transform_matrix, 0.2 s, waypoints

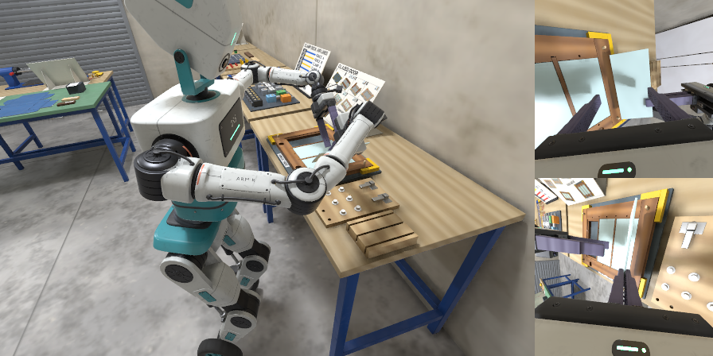R 435 193 136, -29 58 -76, 33 -69 -65, 3. L 438 295 129, 31 -63 -71, 31 -64 70, 109. Base. Camera 379 -660 629, -18 79 -58, 98 17 -7
right matrix: 0.898 0.333 -0.288 0.435 0.440 -0.686 0.580 0.193 -0.004 -0.647 -0.762 0.136; gripper: 0.003
left matrix: 0.900 0.309 0.307 0.438 0.435 -0.639 -0.634 0.295 0.000 0.705 -0.709 0.129; gripper: 0.109
base: 0.000 0.000 0.000

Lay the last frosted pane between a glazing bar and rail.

right matrix: 0.902 0.311 -0.300 0.424 0.433 -0.645 0.630 0.221 0.002 -0.698 -0.717 0.136; gripper: 0.000
left matrix: 0.901 0.308 0.307 0.438 0.435 -0.639 -0.634 0.295 0.001 0.705 -0.709 0.129
